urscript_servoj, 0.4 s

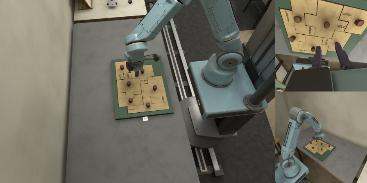R joints 15 25 24 116 -27 48 -17, 497 27 125, 1 0 -100, 38 -93 0, 34. Torso joints 519. Base. Camera 561 608 921, -6 -52 -85, -99 12 0
servoj([0.2622, 0.4339, 0.4103, 2.0247, -0.4750, 0.8436, -0.3014])
rq_move(136)
set_torso([0.519])
set_base([0.000, 0.000, 0.0000])

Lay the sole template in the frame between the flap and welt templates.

servoj([0.3344, 0.2268, 0.4648, 2.1495, -0.3830, 0.9234, -0.4119])
